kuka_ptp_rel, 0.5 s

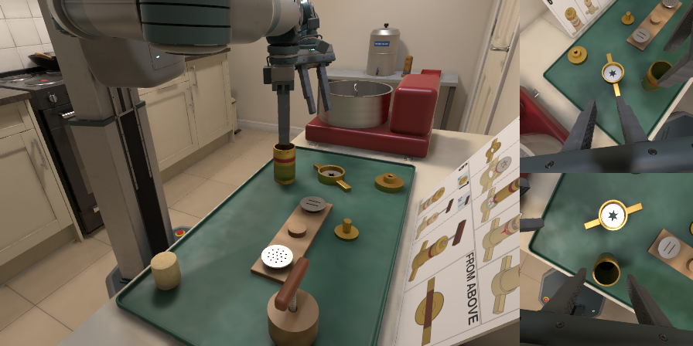R joints 88 39 -94 125 -95 87 -102, 486 -154 935, 1 0 -100, 13 -99 0, 72. L joints 78 29 -82 119 -115 72 32, 564 -22 961, 27 -42 -87, -85 -52 -1, 36. Torso joints 716. Base. Camera 598 -867 1210, -22 86 -47, 97 22 -4

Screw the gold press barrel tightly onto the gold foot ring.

R: PTP_REL {A1 -0.01, A2 0.04, A3 0.00, A4 0.06, A5 -0.03, A6 -0.01, A7 0.02}
L: PTP_REL {A1 -11.97, A2 0.92, A3 -2.12, A4 0.70, A5 -19.35, A6 -8.34, A7 4.02}
